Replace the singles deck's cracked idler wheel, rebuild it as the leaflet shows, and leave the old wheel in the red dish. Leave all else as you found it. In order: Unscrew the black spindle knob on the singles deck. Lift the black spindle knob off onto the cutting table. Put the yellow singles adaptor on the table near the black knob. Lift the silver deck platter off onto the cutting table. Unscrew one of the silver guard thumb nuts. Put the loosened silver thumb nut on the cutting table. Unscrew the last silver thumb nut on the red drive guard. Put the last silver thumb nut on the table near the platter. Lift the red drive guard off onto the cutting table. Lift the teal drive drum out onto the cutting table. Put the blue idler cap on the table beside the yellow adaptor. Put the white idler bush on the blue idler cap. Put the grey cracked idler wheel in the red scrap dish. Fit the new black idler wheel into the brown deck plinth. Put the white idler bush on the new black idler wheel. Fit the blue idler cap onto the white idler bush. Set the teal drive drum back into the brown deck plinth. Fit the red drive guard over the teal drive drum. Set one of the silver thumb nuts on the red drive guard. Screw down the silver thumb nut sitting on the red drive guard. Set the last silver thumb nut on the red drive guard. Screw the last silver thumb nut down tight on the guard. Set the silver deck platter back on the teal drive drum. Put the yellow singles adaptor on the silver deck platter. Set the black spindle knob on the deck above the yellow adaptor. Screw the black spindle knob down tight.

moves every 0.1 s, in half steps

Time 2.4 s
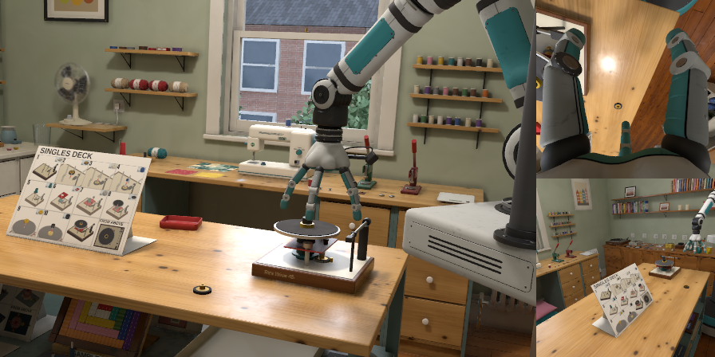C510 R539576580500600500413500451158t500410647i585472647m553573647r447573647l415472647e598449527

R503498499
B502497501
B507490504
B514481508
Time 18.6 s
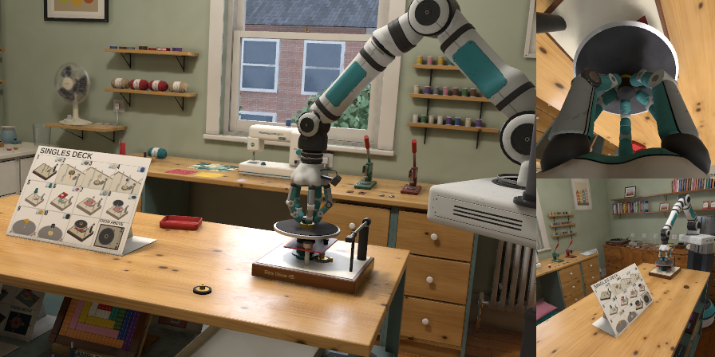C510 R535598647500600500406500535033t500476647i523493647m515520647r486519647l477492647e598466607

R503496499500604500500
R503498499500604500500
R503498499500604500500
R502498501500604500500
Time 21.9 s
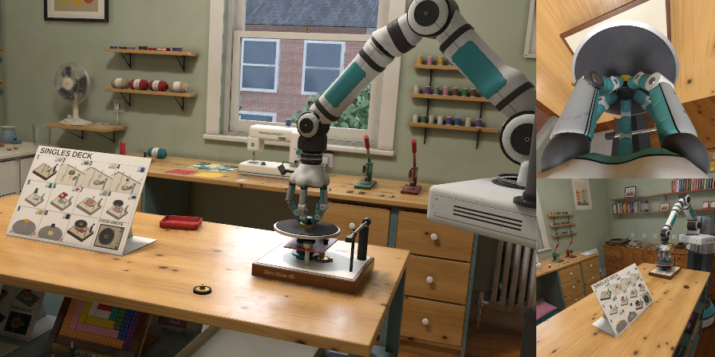C510 R535599647500600500600500493023t500480646i518494646m511516647r489516646l481494646e598466607

R504494501500432500500
R503494499500402500500i485505491m491486491l515506491
R503496499500394500500l515507491
R503496499500392500500
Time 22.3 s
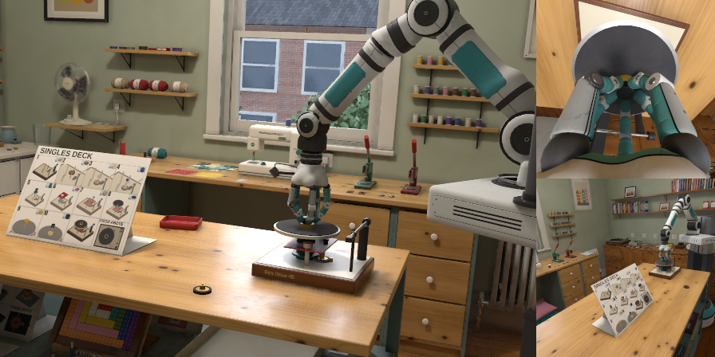C510 R535599647501600500585499552023t500480646i518495646m511516646r488515646l482493646e598466607

R503494499500392500500
R504494501500392500500
R504496501499392502500
R504496501500392500500
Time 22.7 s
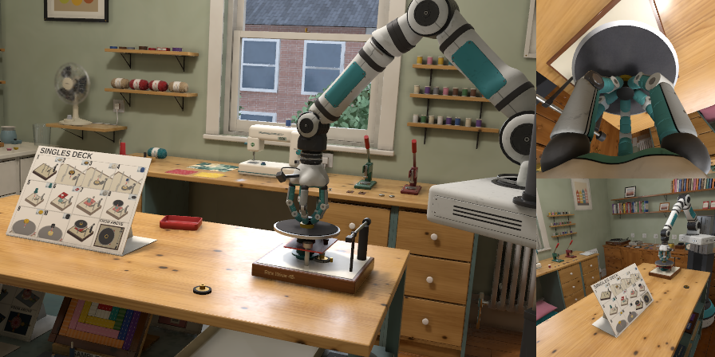C510 R535599647500600500521500598023t500480646i518495646m511516646r488515646l482493646e598466607

R504494501500392500500
R504496501500394500500i484504491m492485490
R504496501500396500500
R504494501500398500500
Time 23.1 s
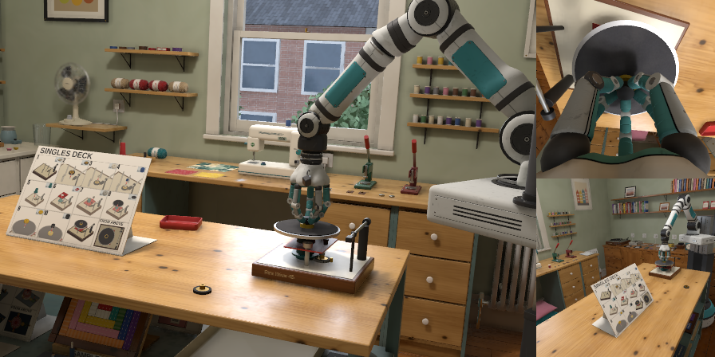C510 R535599647500600500446500584023t500480646i518494646m512516646r489515646l482494646e598466607

R504494501500398500500
R504494501500396500500
R504494501500396500500
R504494501500396500500
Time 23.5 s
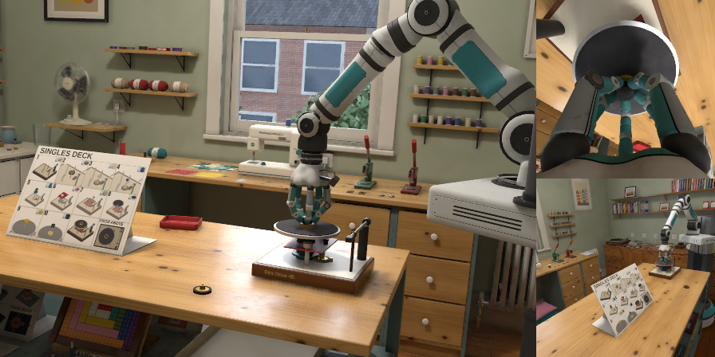C510 R535599647500600500405500532023t500481646i518494646m512516646r489516646l482494646e598466607

R504496501500396500500
R504496501500398500500
R503494502500398500500
R503494502500396500500
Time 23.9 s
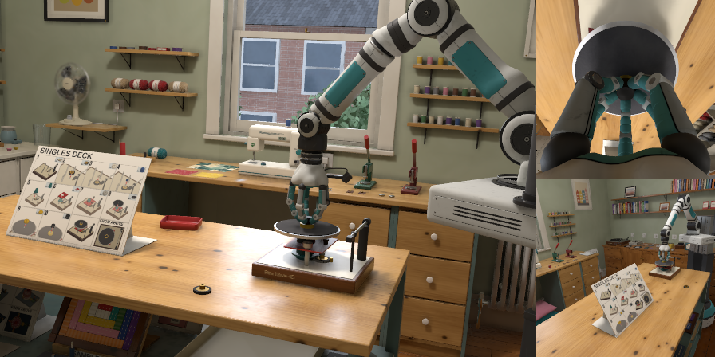C510 R535599647500600500414500449023t500481646i518494646m512516646r489516646l482494646e598466607

R504494501502396501500
R504494501502396501500
R504494501500394500500
R502496501500394500500
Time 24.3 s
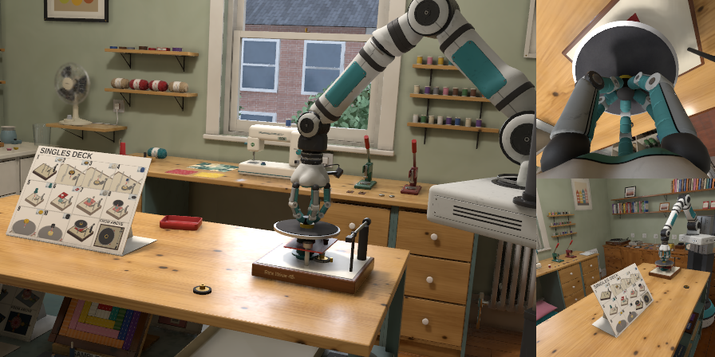C510 R535599647500600500475500403023t500481646i518495646m512516646r489516646l481494646e598466607

R503496502500392500500
R504494501500392500500
R503494499500416500500
R503494499500458500500
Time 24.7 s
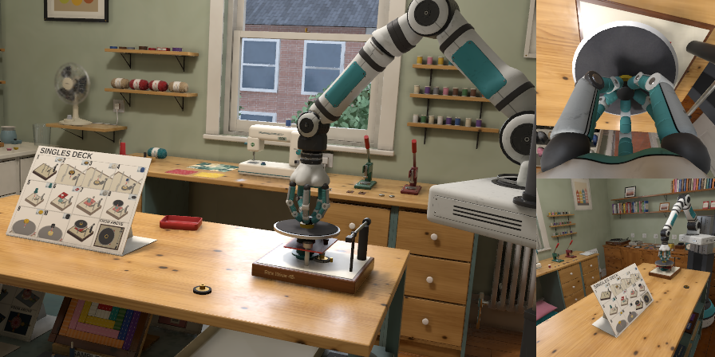C510 R535599647500600500546500411023t500481646i518495646m512516646r489516646l481494646e598466607

hold
Ri484503492m491485491r510489492l515507492
hold
hold
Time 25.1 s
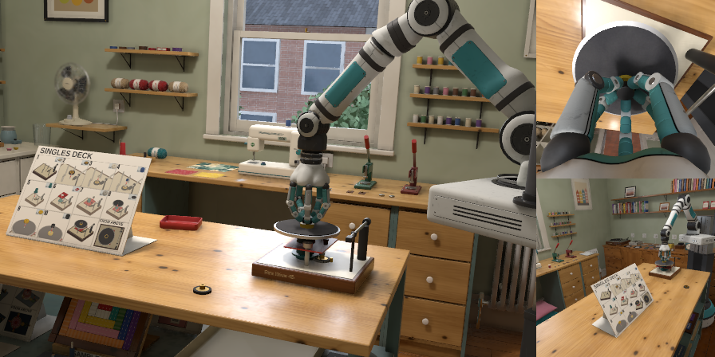C510 R535599647500600500550500414023t500481646i518494646m512516646r489516646l481494646e598466607

hold
R504492501
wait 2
Rt500508496i488503493m493488493r507491494l511505494
Rt500503499i496501498m498496498r502497498l504502498
Rt500499500i501500500m500501500r500501500l499500500
hold
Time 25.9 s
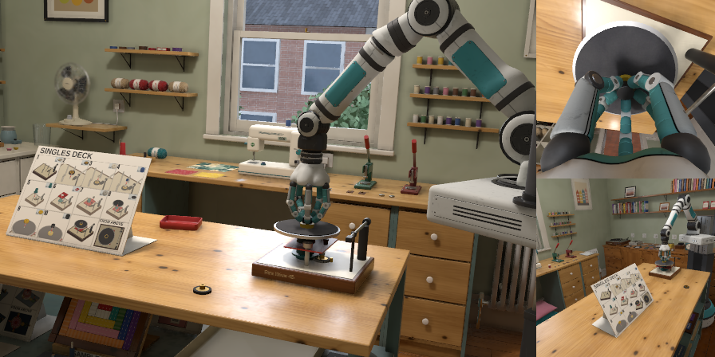C510 R535598647500600500550500413026t500479647i519494647m512517647r488517646l480494647e598466607

Rm501500500r500501500
Rt500499499i501500499m501500499l500500499
Rt500497499i502499499m502502499r499501499l498499499
Ri502499500m501502500r499501499
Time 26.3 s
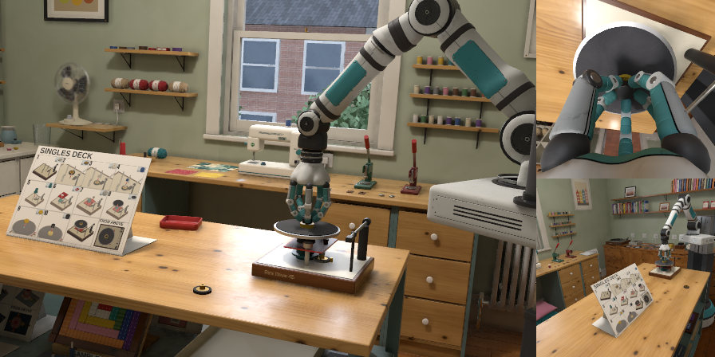C510 R535598647500600500550500413028t500478646i520493646m513518646r488518646l478493647e598465607

Rt500499500
Ri502499500
R503498499499508502500t500500501i502499500m501501500r499500501
R503498499499544502500i502500500r499500501
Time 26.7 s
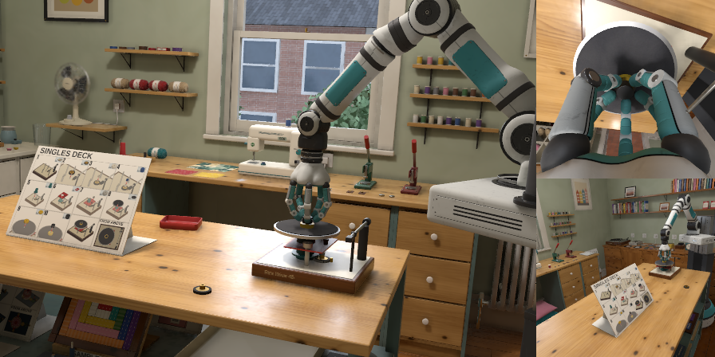C510 R535598647500600500548500412031t500477646i522492646m514519647r487519646l477493646e598465607

R503498499500584500500
R503498499500604500500t500499500
R503498499500608500500
R503498499500608500500
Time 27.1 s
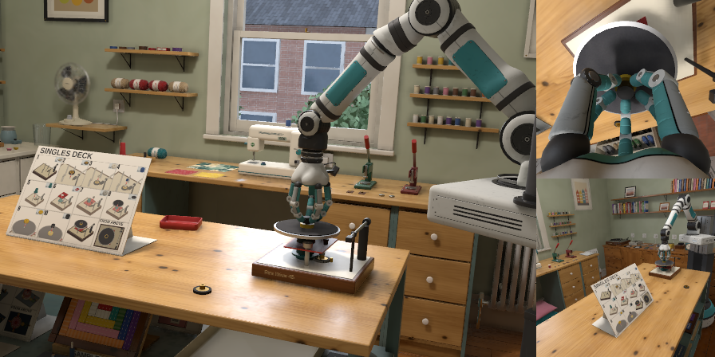C510 R535598647500600500471500404033t500475646i523493646m515520646r486519647l477493646e598465607

R503498499500606500500
R503498499500604500500
R503498499500602500500
R503498499500602500500
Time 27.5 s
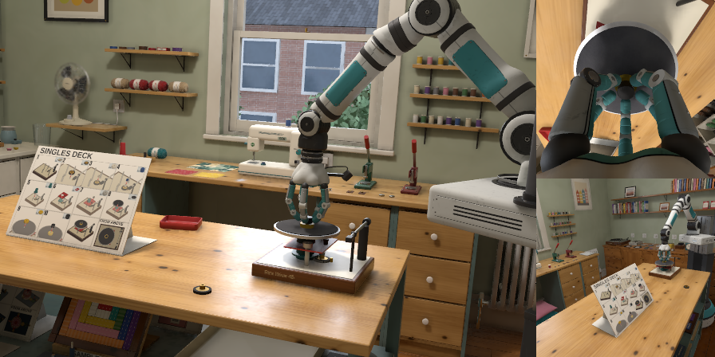C510 R535598647500600500417500444033t500475646i523493646m515520646r486519647l477493646e598465607

R503498499500604500500
R503498499500604500500
R503496499500602500500
R503496499500602500500
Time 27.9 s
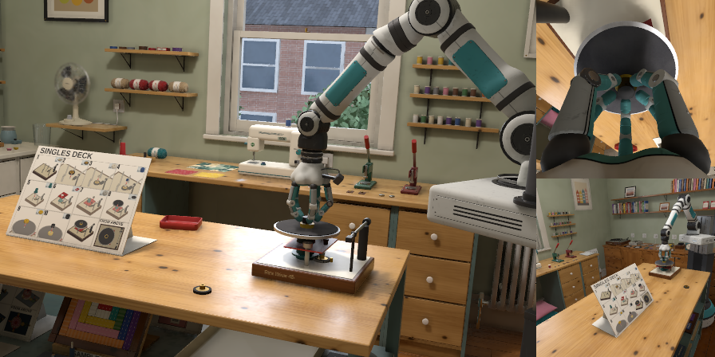C510 R535598647500600500401500517033t500475646i523493646m515520646r486519647l477493646e598465607

R502498501500604500500
R502498501500604500500
R503498499499604502500
R503498499501604503500
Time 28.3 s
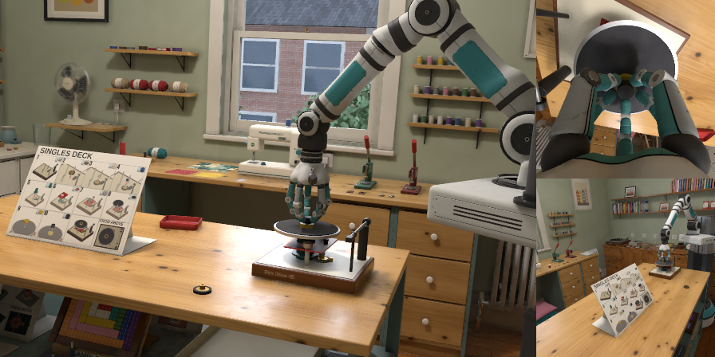C510 R535598647500600500449500586033t500475646i523493646m515520646r486519647l477493646e598465607

R504498501500602500500
R503498499500604500500
R503498499500608500500
R503498499500608500500
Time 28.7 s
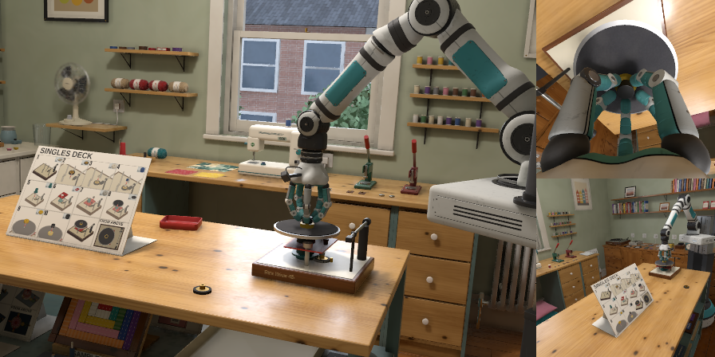C510 R535598647500600500525500597033t500475646i523493646m515520646r486519647l477493646e598465607

R503498499500608500500
R503498499500608500500
R503498499500608500500
R503498499502608501500
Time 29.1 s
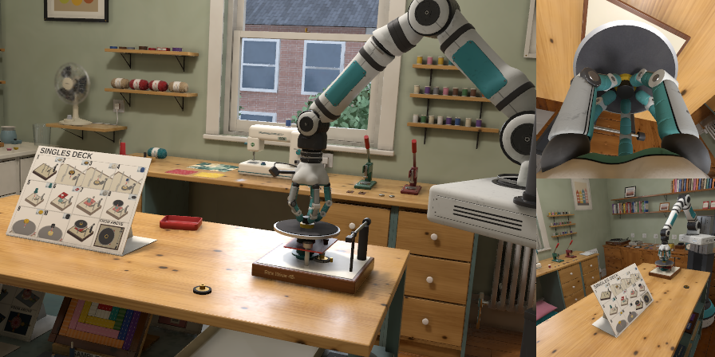C510 R535598647501600500587500549033t500475646i523493646m515520646r486519647l477493646e598466607

R503498499502608501500
R503498499500600500500
R504498501500562500500
R504498501500524500500
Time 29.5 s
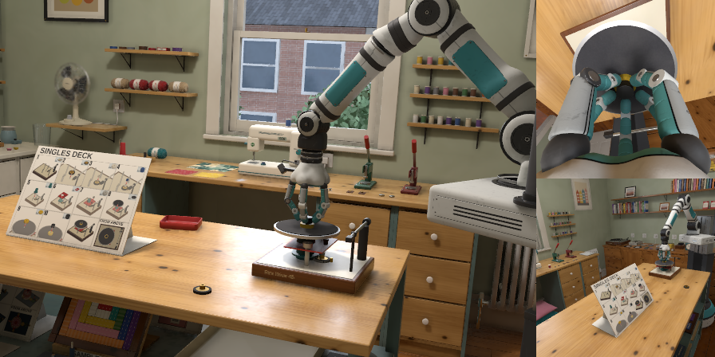C510 R535598647500600500600500494033t500475646i523493646m515520646r486519647l477493646e598466607

hold
hold
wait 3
R501500498
hold
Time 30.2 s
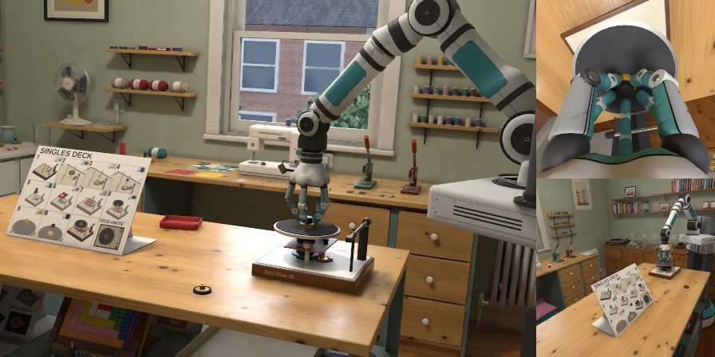C510 R535598647500600500600500493033t500475646i523493646m515520646r486519647l477493646e598466607

R503500499
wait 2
Rt500503500i497501500m498498500r502497500l502501500
Rt500505500i495501500m497496500r503496500l504501500
Rr503496500
Rt500505500i495502500m497496500r503496500l504501500
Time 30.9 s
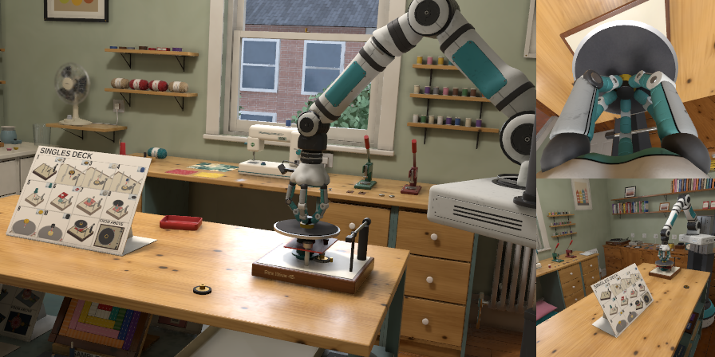C510 R535598647500600500600500493026t500479647i520493647m512517647r488517647l479493646e598466607

Rt500502499i497501498m498498499r502497498l502501499
Rt500506497i491503495m495493496r506492495l509503496
Rt500508495i488504493m493491493r507489492l512503493
Rm494491494r507490494l511503494
R502496501500476500500i489503494m494492495
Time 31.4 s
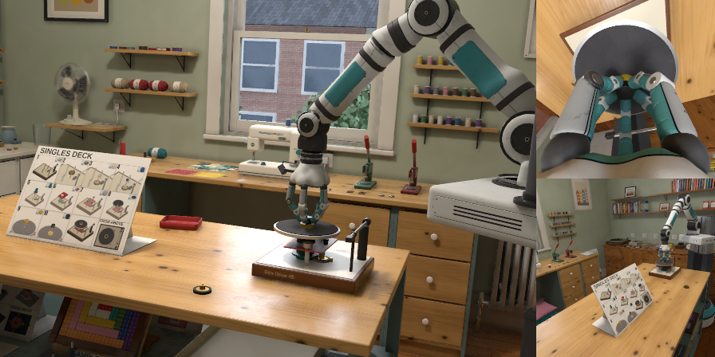C510 R535599647500600500600499493023t500480646i519494646m511515646r489515646l481494646e598466607

R502496501500432500500
R503496499500402500500
R503496499499394502500t500508496i488503494m494491495r508490493l512504494
R503496499499392502500t500510495i486503493m493490494r509489492l513504493
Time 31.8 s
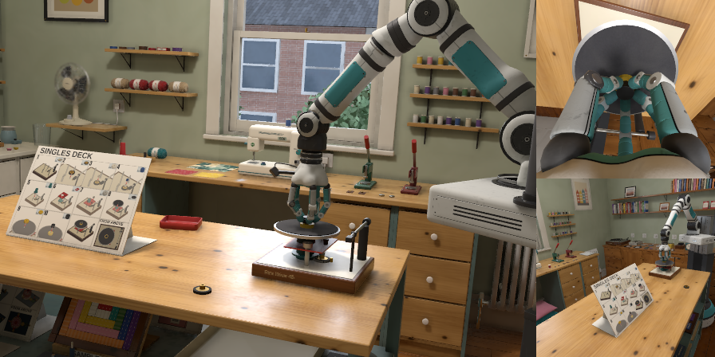C510 R535599647501600500585500552023t500480646i519495646m511516646r488515646l481494646e598466607

R503496499500392500500t500511495i484503492m492488493r510487491l515505492
R503496499500392500500
R503496499500392500500t500511494
R503496499499392502500r510488491
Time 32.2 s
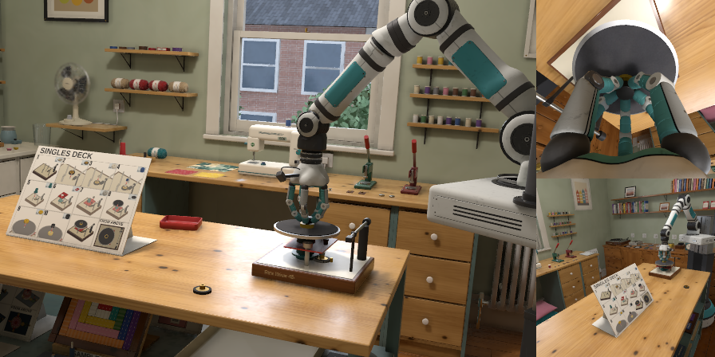C510 R535599647501600500521500598022t500480646i519494646m511515646r489515646l481494646e598466607

R503496499500392500500
R504496501500394500500
R504496501500396500500
R504496501500398500500
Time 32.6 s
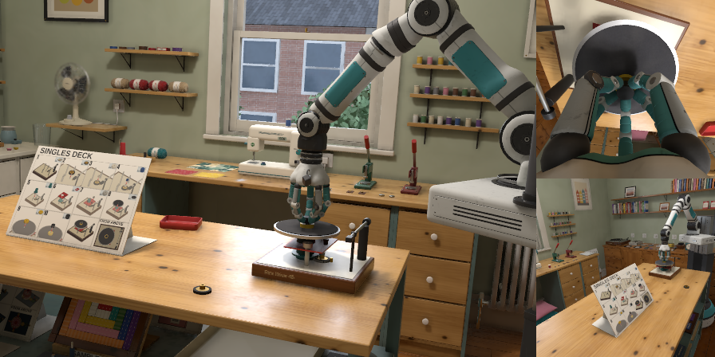C510 R535598647500600500446500584022t500480646i519494646m511515646r489515646l481494646e598466607

R504496501500398500500
R504496501500396500500
R504496501500396500500
R504496501500396500500
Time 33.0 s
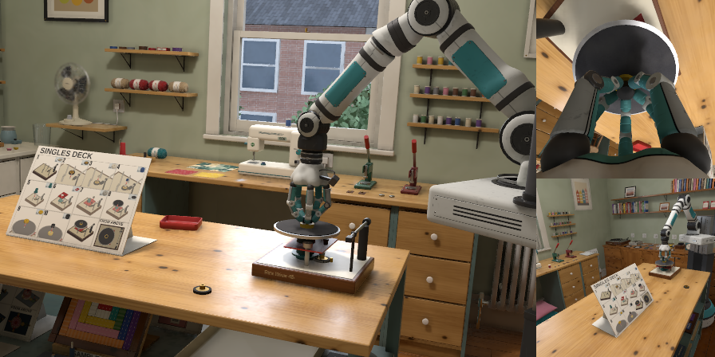C510 R535598647500600500405500532022t500480646i519494646m511515646r489515646l481494646e598466607

R504496501500396500500
R504496501500396500500i483502491m492488492l514503492
R504496501500398500500
R504496501500398500500
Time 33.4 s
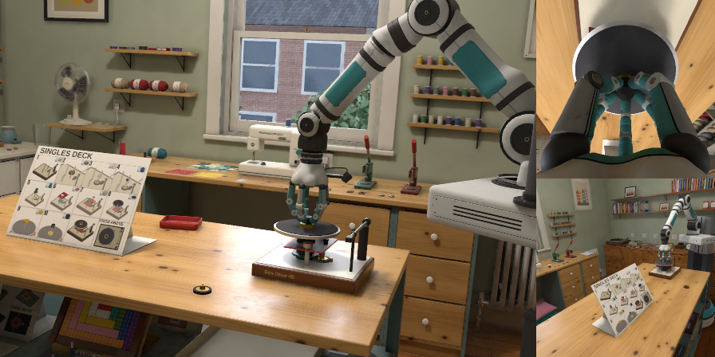C510 R535598647500600500414500449022t500481646i519494646m511515646r489515646l481494646e598466607

R504496501500396500500
R504496501500396500500
R503496502500394500500
R503496502502392501500
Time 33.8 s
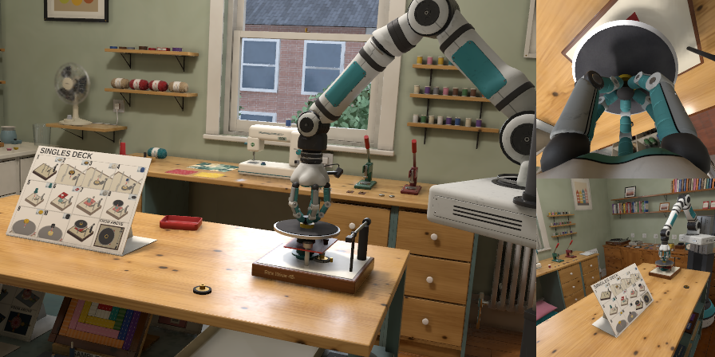C510 R535598647500600499474499403022t500480646i518494646m511515646r489515646l481494645e598466607

R503496502502392501500
R503496502500392500500
R503496502500416500500
R503496502500458500500
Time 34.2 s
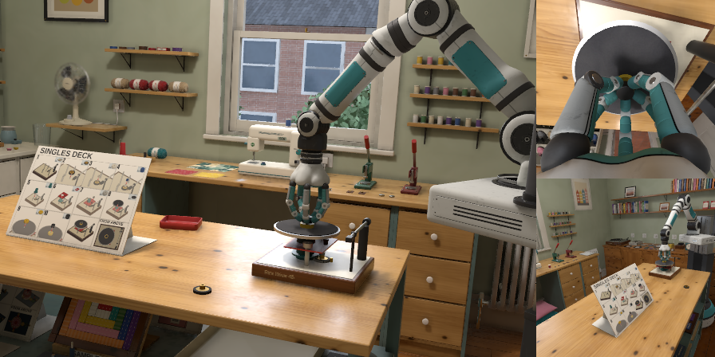C510 R535598647500600499541499409022t500480646i518494646m511515646r489515646l481494646e598466607

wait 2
Rt500508496i488501494m494492495r508491494l511503494
Rt500503499i496500498m498497498r503497498l504501498
Rt500499500i501500500m501500500r500501500l499500500
Rm501500500
Rt500499500m501500500r500500499
Ri501499500m501500500r500500499l500499500
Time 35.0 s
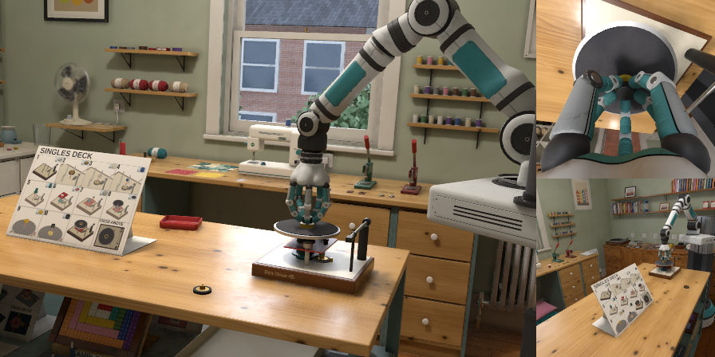C510 R535598647501600500550499414027t500479646i520494646m512517646r487517646l478494646e598466607

Rt500498500i502499500m501501500r499501500l499499500
Rm501501499r500501499l499499499
hold
hold
R503498499500508500500r500499500
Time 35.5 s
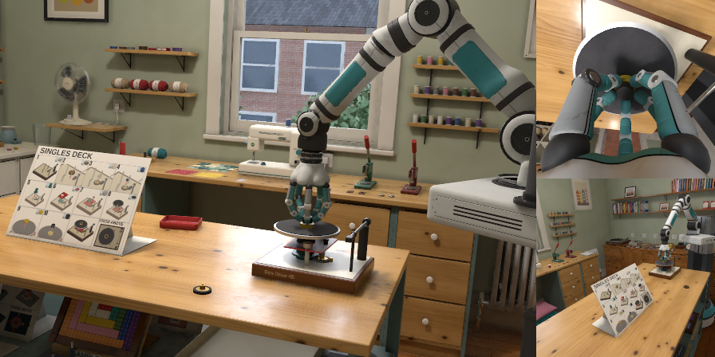C510 R535598647501600500550499413029t500477646i522493646m513518645r487518646l478493645e598466607

R503498499500544500500l501500500
R503498499502584501500
R503498499502604501500
R503496499500608500500t500501500
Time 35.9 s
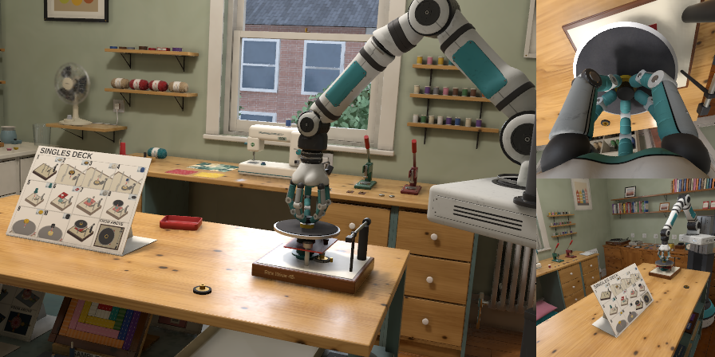C510 R535598647500600500491500400030t500477646i522493646m513518645r486518646l478493645e598466607

R503496499500608500500
R503498499500606500500
R503498499499604502500
R503498499500602500500
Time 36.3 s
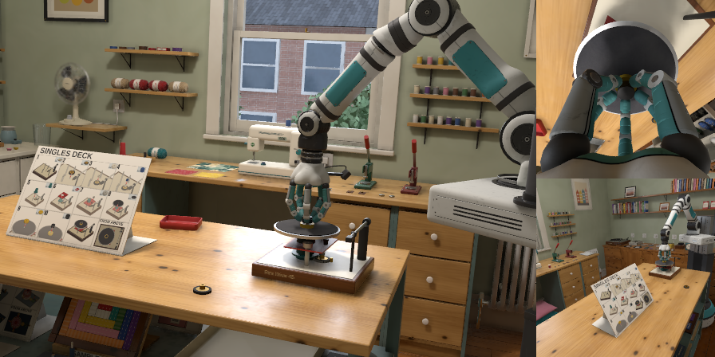C510 R535598647500600500423500436029t500478646i522493646m513518645r486518646l478493645e598466607

R503498499500602500500
R503498499500604500500
R503498499500604500500
R503498499500604500500
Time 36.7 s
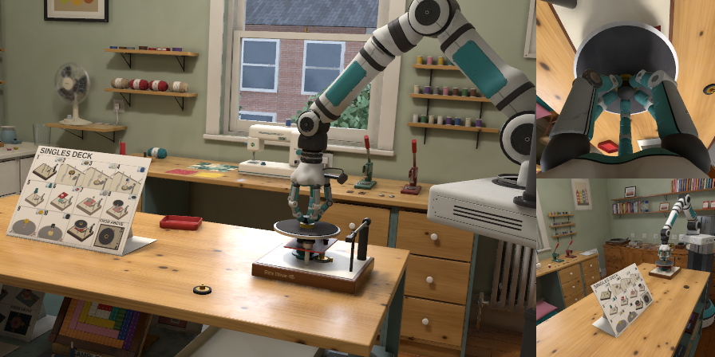C510 R535598647500600500400500507029t500478646i522493646m513518645r486518646l478493645e598466607

R503498499500604500500
R503498499500602500500t500499500i501499500m500501501r500501500l500500501
R503498499500602500500r499502500l499500501
R503498499500604500500
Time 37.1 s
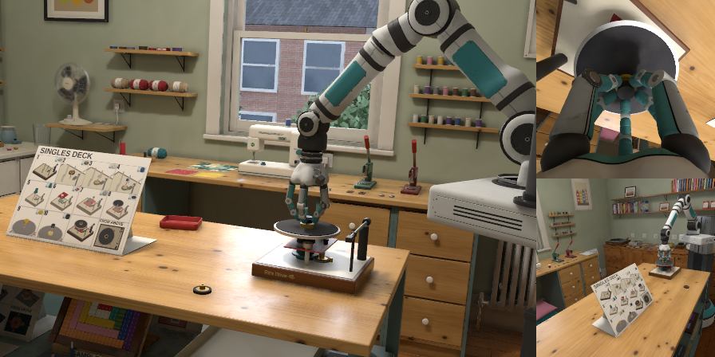C510 R535598647501600500433500575030t500477646i522493646m514519646r486519646l478493646e598466607

R503498499502604501500t500499500i501500500m501501500
R503498499502604501500
R503498499500604500500t500499500
R502498501499606502500
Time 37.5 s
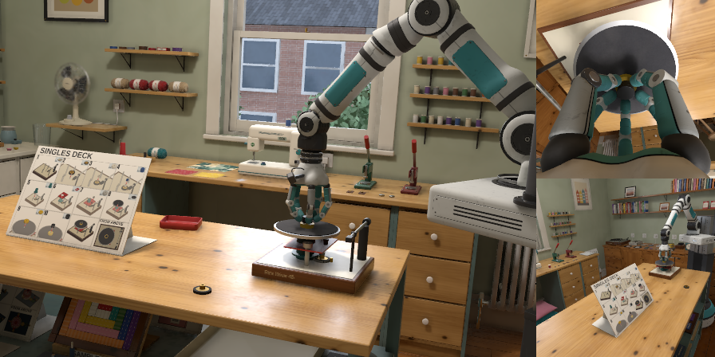C510 R535598647501600500505500600033t500476646i523493646m514520646r486519646l478493646e598466607

R503498502499608502500
R504498501500608500500
R503498499500608500500
R503498499500608500500
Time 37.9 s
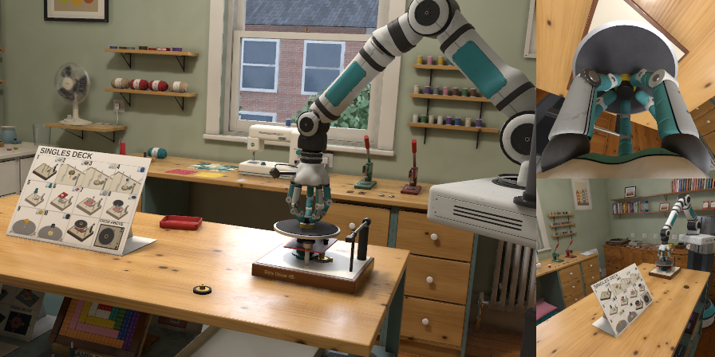C510 R535598647500600500575500566033t500476646i523493646m514520646r486520646l478493646e598466607

R503498499500608500500
R503498499500608500500
R503498499500600500500
R503498499500564500500
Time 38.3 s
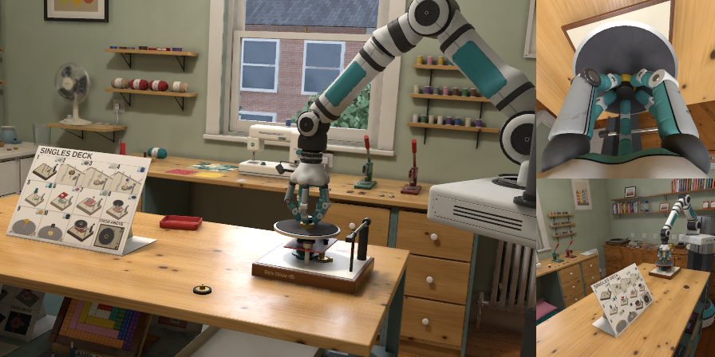C510 R535598647500600499600500504033t500476646i523493646m514520646r486520646l478493646e598466607

hold
hold
hold
Rt500503500i497501500m498498500r502498500l502500500
Rt500504500i496501500m498497500r502497500l504501500
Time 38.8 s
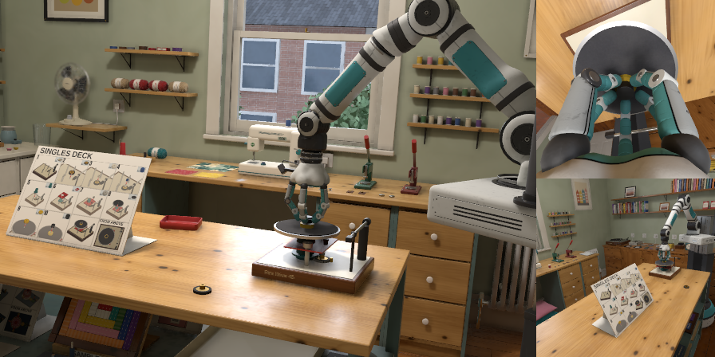C510 R535598647500600499600500493032t500476646i523493646m514519646r486519646l478493646e598466607

Rt500504500i496501500m498497500
Rt500504500i495501500m498497500r502497500l504501500
Rt500499500i499500500m497497500r500501500l499500500
Rt500502499i497501498m499498499r502498499l503501499
Rt500506497i491503495m495493496r506493496l509503495
Rt500509496i488504494m494491494r507490494l513504494
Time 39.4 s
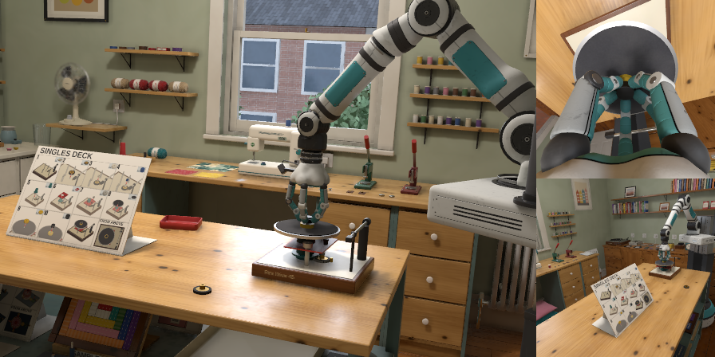C510 R535598647500600499600500494024t500480646i519494646m512516646r488517646l481494646e598466607

R503496499502476501500
R503496499502434501500m494492495
R503496499500404500500
R503496499500394500500t500508496i488504493m494491494r507490494l512504493
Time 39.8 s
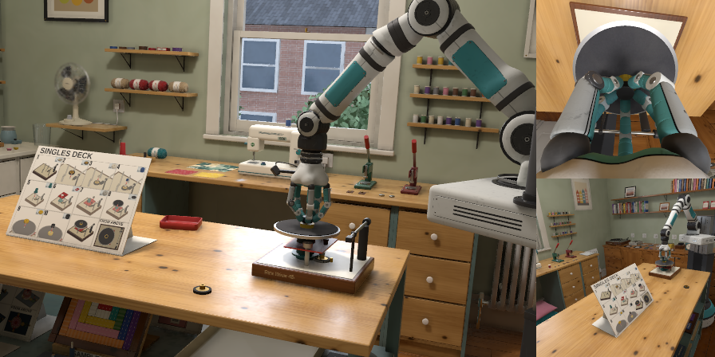C510 R535598647500600500594500534024t500480646i519494646m511516646r488516646l481494646e598466607

R504496501500392500500t500510495i486504492m493489493r508489493l514505492
R504496501500392500500t500511494i484505491m492488492r510488492l516505491
R504496501500392500500
R504496501500392500500
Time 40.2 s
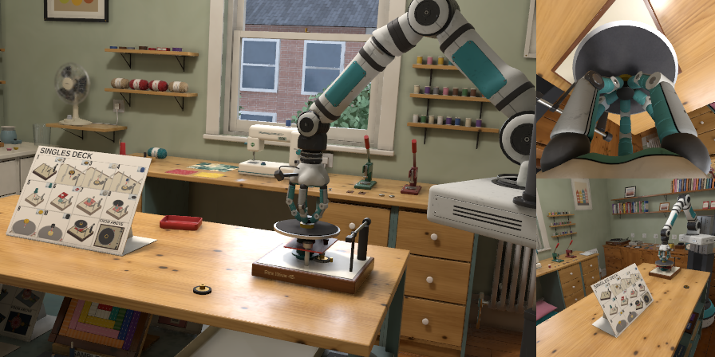C510 R535598647500600500531500595023t500481646i518494646m511515646r488516646l482494646e598466607

R504496501500392500500
R504496501500392500500
R504496501500394500500
R504496501500396500500
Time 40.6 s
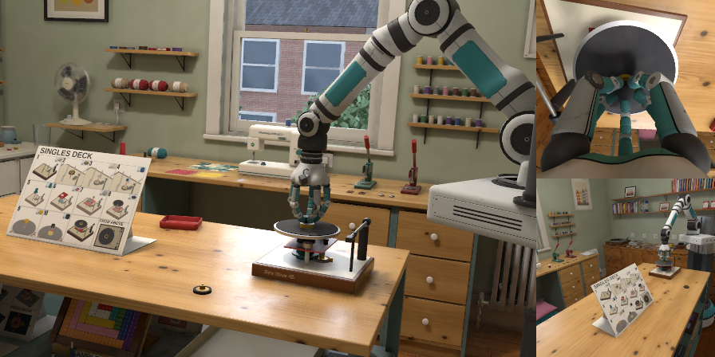C510 R535598647500600500463500593023t500481646i518494646m511515646r488516646l482494646e598466607

R504496501500396500500
R504496501500396500500
R504496501500398500500
R503496502500398500500
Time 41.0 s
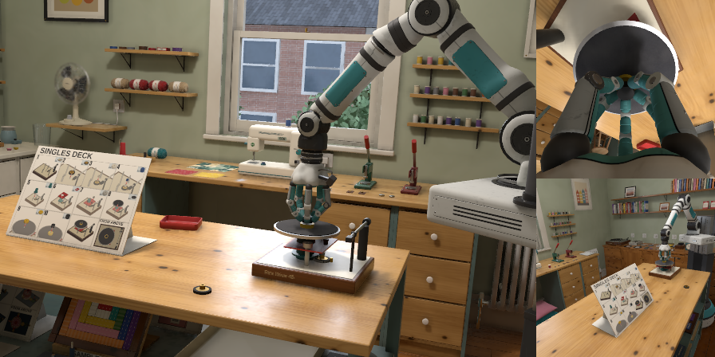C510 R535598647500600500405500532023t500481646i518494646m512515646r488516646l482494646e598465607

R503496502500396500500
R503496502500396500500
R503496499500396500500
R503498499500398500500
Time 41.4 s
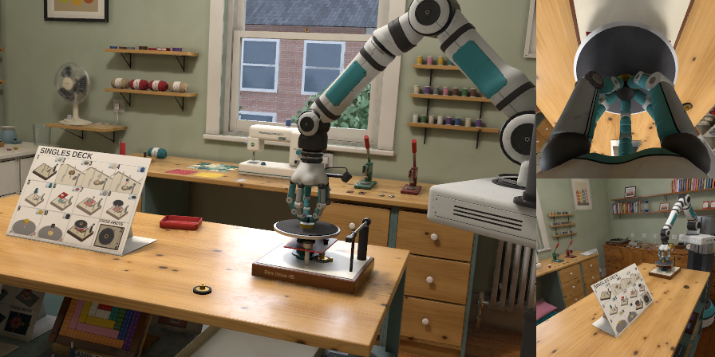C510 R535598647500600500410500457023t500481646i518494646m512515646r488516646l482495646e598465607

R503498499500398500500
R503498499500396500500
R503498499500396500500
R503498499500394500500
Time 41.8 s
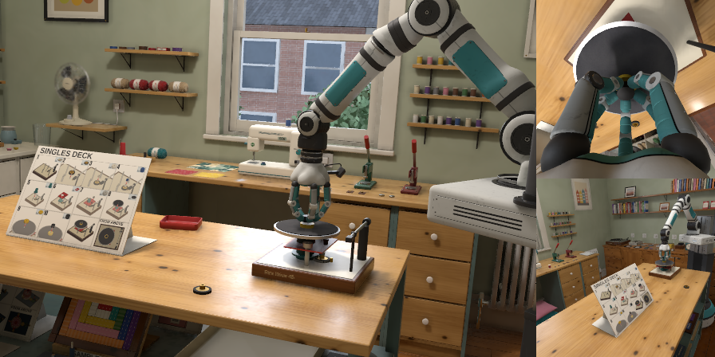C510 R535598647500600500465500406023t500481646i518494646m512515646r488516646l482495646e598466607

R503498499500394500500t500510495i485507491m491489492r508488492l515503491
R503498499500392500500
R503498499499392502500
R503496499499416502500
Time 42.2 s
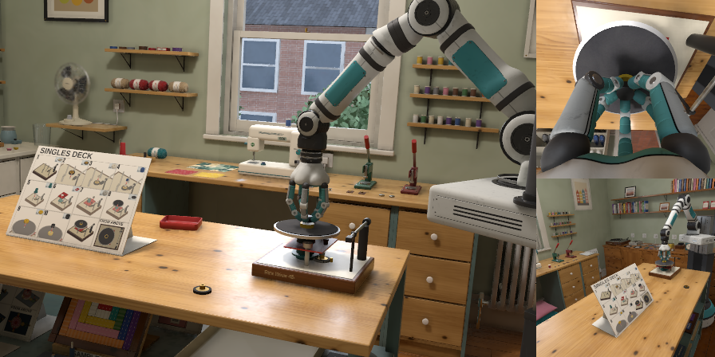C510 R535598647500600499541499409023t500481646i518494646m511516645r487516645l482494646e598466607

R504494501502458501500
R504494501
R503494499t500508496i488505493m493490494r508490494l513503493
R503494499t500506497i490504495m495492496r507493496l511503495
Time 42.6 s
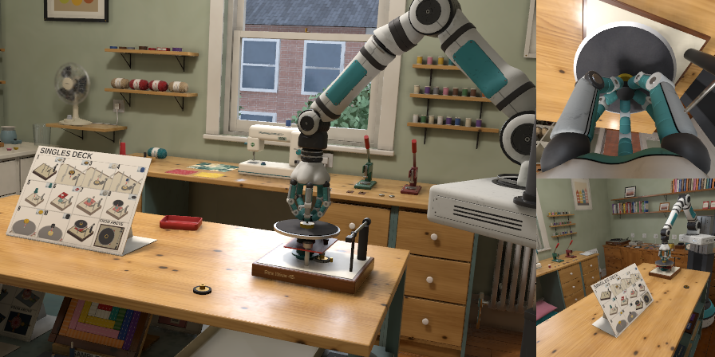C510 R535597647500600500551500414023t500481646i518494646m511516645r487516646l482494646e598465607

hold
R503496499r507492495
hold
hold
R502486501
